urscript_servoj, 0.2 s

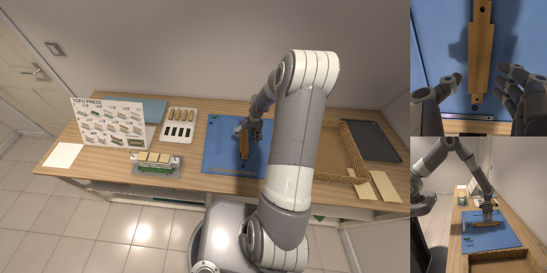R joints -3 41 -2 105 -5 39 74, 598 18 83, 1 2 -100, 5 -100 -2, 65, tips 0 -45 176, 30 44 178, 0 43 178, -30 43 178. Torso joints 874. Base. Head 10 55. Camera 11 169 873, 57 10 -82, 17 -99 0
servoj([-0.0521, 0.7194, -0.0376, 1.8344, -0.0888, 0.6724, 1.3001])
rq_move(145)
set_thumb([0.000, -0.045, 0.176])
set_index([0.030, 0.044, 0.178])
set_middle([0.000, 0.043, 0.178])
set_ring([-0.030, 0.043, 0.178])
set_torso([0.874])
set_base([0.000, 0.000, 0.0000])
set_head([0.1734, 0.9582])

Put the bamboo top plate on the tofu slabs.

servoj([-0.0556, 0.7562, -0.0387, 1.8204, -0.0819, 0.6563, 1.3051])
rq_move(144)
set_thumb([0.000, -0.046, 0.176])
set_index([0.030, 0.043, 0.179])
set_middle([0.000, 0.044, 0.178])
set_ring([-0.030, 0.044, 0.178])
set_base([0.000, 0.000, 0.0003])
